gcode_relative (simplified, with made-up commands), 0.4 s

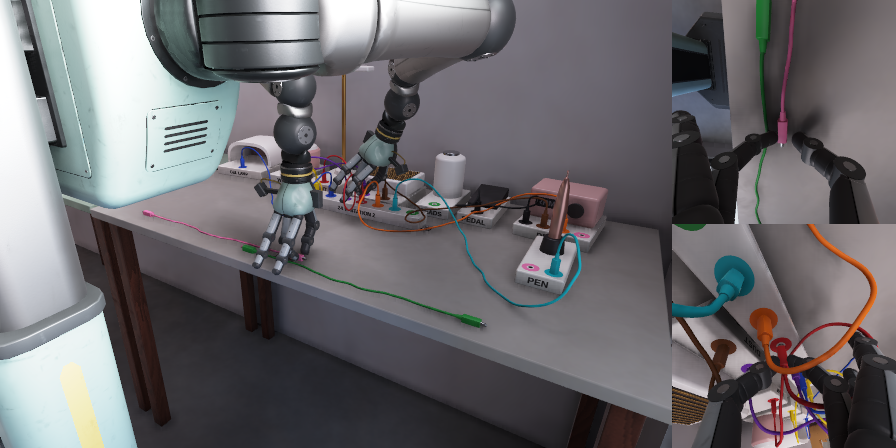R 629 -35 847, 1 40 -92, -94 31 12, 4, tips 0 -12 144, 23 78 145, 0 9 146, -23 78 145. L 347 -50 800, -2 -1 -100, 100 2 -2, 15, tips 0 18 144, 23 -99 132, 0 -14 145, -23 -99 132. Base. Camera -255 -529 1180, 77 50 -39, 54 -84 -1

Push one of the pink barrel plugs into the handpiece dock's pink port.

T1 G91 G1 X-0.7 Y-1.1 Z-12.7 A0.0 B0.0 C0.0 S0.0
T2 G91 G1 X2.5 Y-0.7 Z-4.5 A0.0 B0.0 C0.0 S16.9
T2 M100 (index) 0.0 -0.6 -1.1
T2 M100 (middle) 0.0 -2.0 1.4
T2 M100 (ring) 0.0 -0.9 -1.1
